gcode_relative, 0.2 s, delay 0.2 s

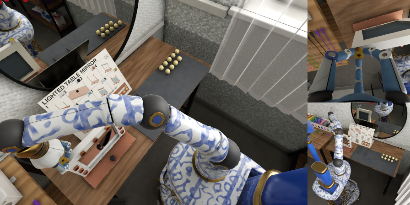R 500 363 286, 0 1 -100, -71 -71 0, 21, tips 0 -18 145, 17 10 146, -16 9 146. Base. Camera 171 277 905, 30 -41 -86, -80 -60 0

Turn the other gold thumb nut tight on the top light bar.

G91 G1 X0.7 Y0.1 Z-0.2 A-0.1 B-0.1 C-25.1 S5.9
M100 (thumb) 0.0 2.9 -1.6
M100 (index) -3.7 -1.9 -3.0
M100 (middle) 3.4 -2.5 -2.6
